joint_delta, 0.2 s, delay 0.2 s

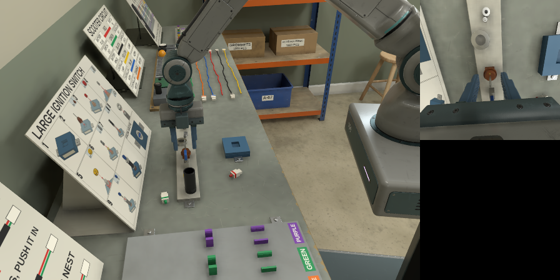R joints 12 49 16 94 -19 40 -90, 611 0 49, -1 0 -100, -97 -25 1, 40. Torso joints 563. Base. Camera 404 759 567, 15 -83 -54, -99 -15 -4

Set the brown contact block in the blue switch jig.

R495518493500493479506500
